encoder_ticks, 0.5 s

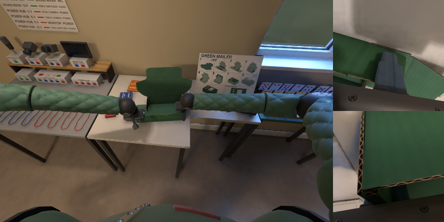R joints 66 39 -97 106 34 -66 79, 761 -110 25, 49 2 -87, -5 100 0, 9. L joints 78 49 -112 119 47 -56 89, 653 163 45, 31 -14 -94, -3 99 -15, 0. Torso joints 759. Base. Head 0 50. Camera 139 1 754, 64 0 -77, 0 -100 0
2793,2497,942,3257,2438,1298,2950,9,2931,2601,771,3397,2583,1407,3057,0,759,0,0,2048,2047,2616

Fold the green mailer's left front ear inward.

2788,2494,940,3254,2426,1301,2956,7,2957,2546,784,3264,2864,1473,2871,0,760,0,0,2048,2046,2616
